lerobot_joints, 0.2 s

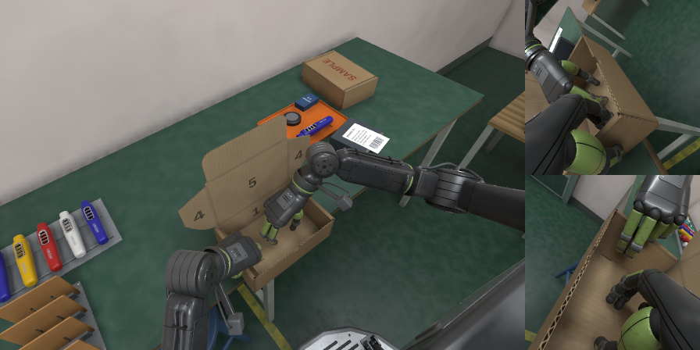R joints 44 19 -54 92 69 -75 -39, 425 23 767, 0 1 -100, -4 100 1, 45, tips 15 18 123, 24 78 125, 7 78 125, -10 40 64, -21 40 58. L joints 12 34 -16 124 58 -86 -50, 388 163 796, 27 8 -96, -12 99 5, 17, tips 16 -42 123, 23 -75 125, 6 -73 124, -10 -41 57, -22 -40 52. Torso joints 356. Base. Camera 117 237 1445, 56 -30 -77, -50 -87 -3
{"right_j1.pos": 43.9, "right_j2.pos": 18.8, "right_j3.pos": -54.0, "right_j4.pos": 92.4, "right_j5.pos": 69.1, "right_j6.pos": -74.6, "right_j7.pos": -38.9, "right_grip.pos": 47, "right_thumb_x.pos": 15.3, "right_thumb_y.pos": 18.1, "right_thumb_z.pos": 123.4, "right_index_x.pos": 23.5, "right_index_y.pos": 78.1, "right_index_z.pos": 125.0, "right_middle_x.pos": 6.6, "right_middle_y.pos": 77.5, "right_middle_z.pos": 124.9, "right_ring_x.pos": -10.1, "right_ring_y.pos": 40.5, "right_ring_z.pos": 64.5, "right_little_x.pos": -21.2, "right_little_y.pos": 39.7, "right_little_z.pos": 58.1, "left_j1.pos": 12.4, "left_j2.pos": 33.7, "left_j3.pos": -15.6, "left_j4.pos": 124.1, "left_j5.pos": 57.8, "left_j6.pos": -86.0, "left_j7.pos": -50.1, "left_grip.pos": 18, "left_thumb_x.pos": 15.7, "left_thumb_y.pos": -42.1, "left_thumb_z.pos": 122.6, "left_index_x.pos": 23.2, "left_index_y.pos": -75.3, "left_index_z.pos": 125.2, "left_middle_x.pos": 6.3, "left_middle_y.pos": -73.5, "left_middle_z.pos": 124.1, "left_ring_x.pos": -9.7, "left_ring_y.pos": -40.9, "left_ring_z.pos": 57.5, "left_little_x.pos": -21.5, "left_little_y.pos": -40.4, "left_little_z.pos": 51.7, "t1.pos": 356.4, "forward.pos": 0.0, "left.pos": 0.0, "turn_left.pos": 0.0}

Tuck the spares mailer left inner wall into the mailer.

{"right_j1.pos": 43.6, "right_j2.pos": 18.9, "right_j3.pos": -54.4, "right_j4.pos": 91.9, "right_j5.pos": 68.7, "right_j6.pos": -74.7, "right_j7.pos": -39.1, "right_grip.pos": 50, "right_thumb_x.pos": 15.4, "right_thumb_y.pos": 15.4, "right_thumb_z.pos": 123.8, "right_index_x.pos": 23.7, "right_index_y.pos": 78.2, "right_index_z.pos": 125.3, "right_middle_x.pos": 6.6, "right_middle_y.pos": 79.1, "right_middle_z.pos": 125.6, "right_ring_x.pos": -10.2, "right_ring_y.pos": 40.8, "right_ring_z.pos": 64.5, "right_little_x.pos": -21.5, "right_little_y.pos": 39.8, "right_little_z.pos": 57.4, "left_j1.pos": 10.4, "left_j2.pos": 33.7, "left_j3.pos": -13.2, "left_j4.pos": 123.6, "left_j5.pos": 61.3, "left_j6.pos": -83.1, "left_j7.pos": -52.4, "left_grip.pos": 1, "left_thumb_x.pos": 18.7, "left_thumb_y.pos": -71.9, "left_thumb_z.pos": 106.7, "left_index_x.pos": 22.1, "left_index_y.pos": -62.9, "left_index_z.pos": 122.6, "left_middle_x.pos": 6.0, "left_middle_y.pos": -60.7, "left_middle_z.pos": 120.0, "left_ring_x.pos": -9.7, "left_ring_y.pos": -41.8, "left_ring_z.pos": 56.6, "left_little_x.pos": -21.2, "left_little_y.pos": -40.5, "left_little_z.pos": 51.4, "t1.pos": 356.2, "forward.pos": 0.0, "left.pos": 0.0, "turn_left.pos": 0.0}
